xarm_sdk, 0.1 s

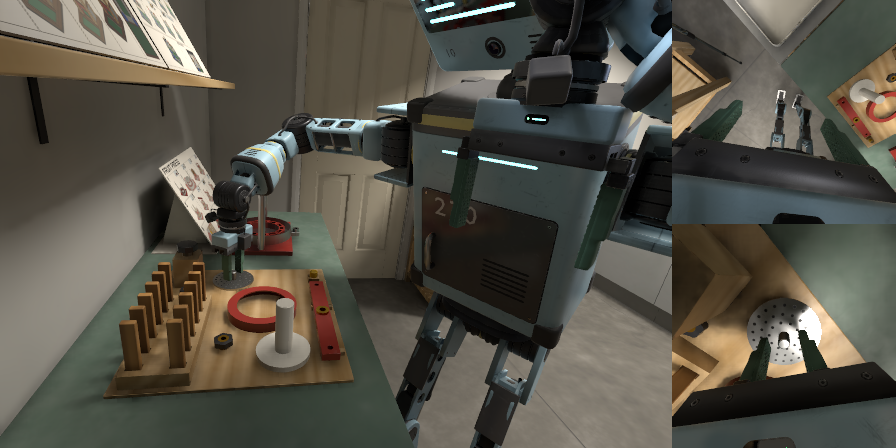R 349 -508 36, 0 0 -100, -90 -44 0, 40. L 402 159 384, 0 0 -100, 0 -100 0, 110. Base. Camera 760 266 494, -67 -66 -34, -72 69 8
right.set_servo_cartesian([348.8, -508.2, 35.7, -179.8, 0.0, -64.0])
right.set_gripper_position(308)
left.set_servo_cartesian([401.7, 158.8, 383.8, -179.9, 0.1, 0.0])
left.set_gripper_position(850)
base.move(0.0, 0.0, 0.0)

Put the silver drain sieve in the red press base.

right.set_servo_cartesian([349.3, -508.1, 27.6, -179.7, -0.1, -64.0])
left.set_servo_cartesian([401.8, 159.0, 383.8, -179.9, 0.1, 0.0])
